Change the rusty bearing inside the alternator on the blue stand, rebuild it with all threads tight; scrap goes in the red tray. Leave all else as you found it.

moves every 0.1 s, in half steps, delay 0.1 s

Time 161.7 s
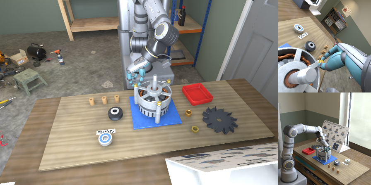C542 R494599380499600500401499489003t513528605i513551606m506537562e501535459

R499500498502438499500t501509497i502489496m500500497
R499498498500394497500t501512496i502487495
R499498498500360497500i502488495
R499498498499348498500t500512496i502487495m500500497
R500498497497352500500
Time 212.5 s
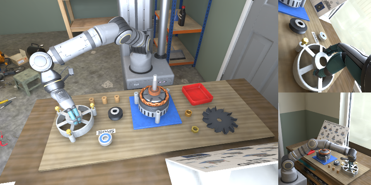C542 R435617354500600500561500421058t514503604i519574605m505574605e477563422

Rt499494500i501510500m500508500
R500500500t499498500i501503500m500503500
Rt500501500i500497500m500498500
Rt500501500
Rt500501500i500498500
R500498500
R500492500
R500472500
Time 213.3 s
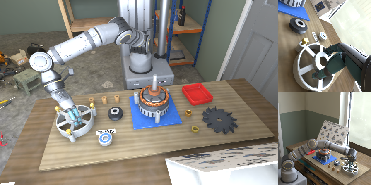C542 R434617354500600500561500421070t513498604i520581605m505581605e477563421

R503450500
R515432504
R533424508
R562426514500502500500
R588434520
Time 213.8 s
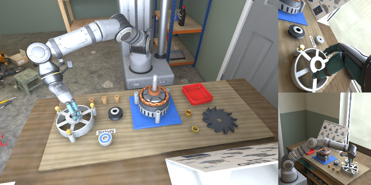C542 R436608355500600500561500421070t513498604i520581605m505581605e478559423

R609440525500504500500
R619444528500504500500e585428567
R622444528502506499500e576432578
R623444530502506499500e563440587
R622444528502510499500
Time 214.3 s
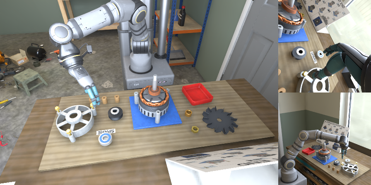C542 R457595359499600500558500419070t513498604i520581605m505581605e494545435

R623444530502516499500
R622444528502526499500
R623446530502534499500
R624450529500538500500
R626454527499542498500
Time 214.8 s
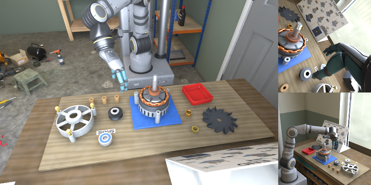C542 R482584365499600501547501412070t513498604i520581605m505581605e499535458

R623464527497542500500
R616472524497542500500
R597484521497536500500
R573492516499528498500
R544496510
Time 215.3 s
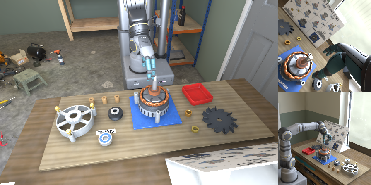C542 R506577371499600500521500402070t513498604i520581605m505581605e491534474

R521500505502508499500
hold
hold
R499500498
Rt500501500
R499514498t500502500
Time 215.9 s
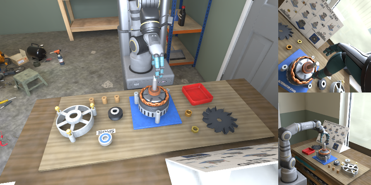C542 R512577373500600500514500401070t513498604i520581605m505581605e492534475

R499538498t500511501i500495501m500495500
R500564500t500503500i500498500m500497500
R500582500t500508500i500497500m500496500
R500588500t501519498i499491500m500491499
R500586500t499500500i500501500m500499500
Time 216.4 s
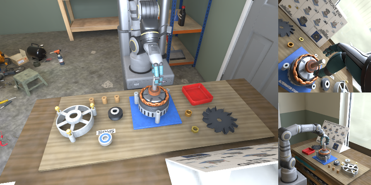C542 R512587373500600500514500401058t513506605i520577606m505577605e492534475

R499574498t499493500i500501500
R499558498
R499538498
hold
R500508500
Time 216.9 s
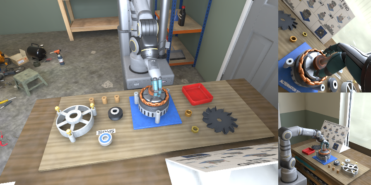C542 R512600373500600500514500401061t512503605i520577606m505576605e493534473

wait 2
Ri500502500m500499500
Rt501504500i500497500m500495500
Ri500497500
Rm500495500
Rt500504500i500497500m500495500
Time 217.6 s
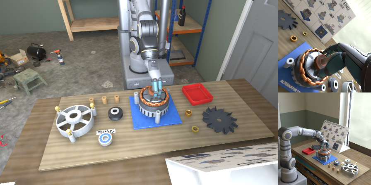C542 R512600373500600500514500401056t513505605i520575606m505572605e493534473

Rt500504500m500495500
Rt500504500i500497500m500495500
Rt500504500i500497500m501495500
Rt500504500m501495500
Rt500504500i500497500m501500500
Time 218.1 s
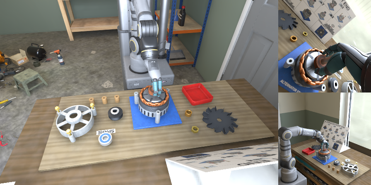C542 R512600373500600500514500401046t513510605i520571606m505566606e493534473

Rt500499500i500497500m500501500
Ri500496500
Ri500495500
Ri500495500
Ri500497500
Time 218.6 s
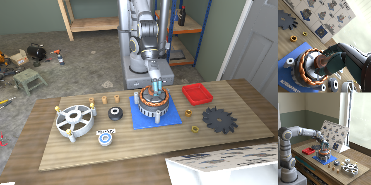C542 R512600373500600500514500401044t513510605i520566606m506567606e493534473

Rt500506499i500497499m500497499
Rt501511499i500495499m500494499
Rt501515498i499493498m500492498
Rt501513499i499493499
R499492498t501514498i499491499m499492498
R499480498
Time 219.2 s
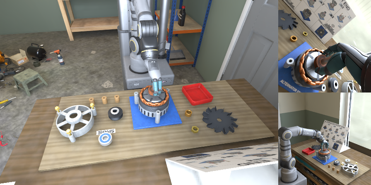C542 R512600373500600500514500401040t513512605i520564605m506565605e493534473

R499462498
R499442498t500514498
R499428498
R499420498
R497418500
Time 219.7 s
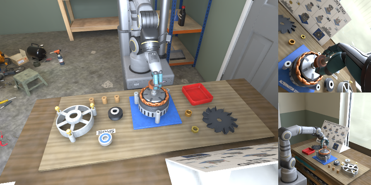C542 R512591372500600500514500401040t513512605i520564606m505565605e493534474

R498420501
R511430505
R533446511
R561476520
R586512527
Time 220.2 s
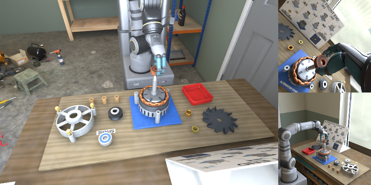C542 R514577373500600500514500401040t512512605i520564606m505565605e492534476

R601546533
R607572536
R607586536
R606592537
R605596535
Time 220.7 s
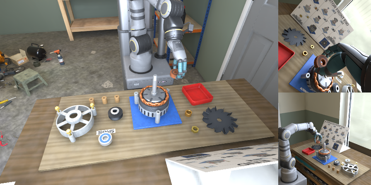C542 R535588380500600500513500401040t512512605i520564606m505565605e494534476

R605596535
R602594535
R599590535
R587580531
R569564524
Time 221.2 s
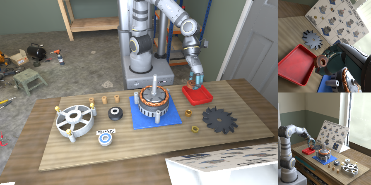C542 R555607387500600500513500401040t512512605i520564606m505565605e500534470

R546544516
hold
R510508503
hold
hold
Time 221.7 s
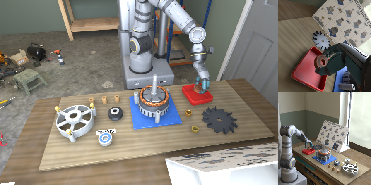C542 R563614390500600500514500401040t512512605i520564606m505565605e505534465

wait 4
R498498497
hold
hold
hold
R498502501
R496514505
R493530507
